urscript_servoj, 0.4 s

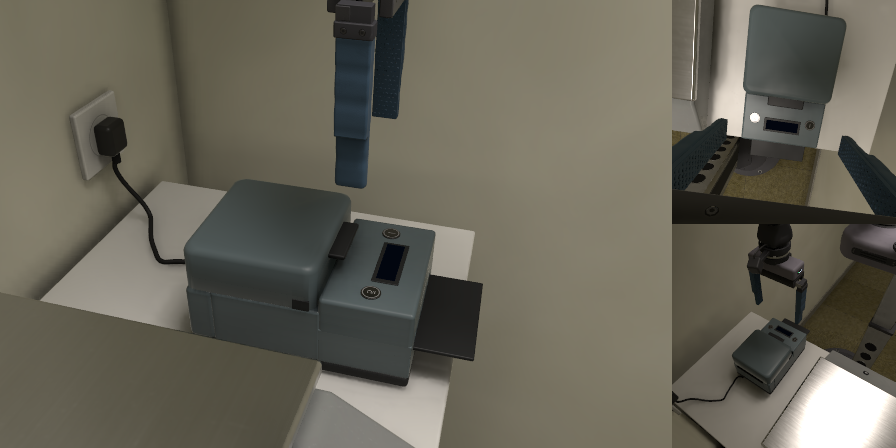R joints -77 41 80 0 59 -14, 173 486 225, 0 0 -100, 100 1 0, 128. Torso joints 931. Camera -332 383 467, 81 21 -55, 26 -96 2
servoj([-1.3405, 0.7200, 1.3993, 0.0023, 1.0212, -0.2415])
rq_move(1)
set_torso([0.931])

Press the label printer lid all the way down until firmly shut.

halt
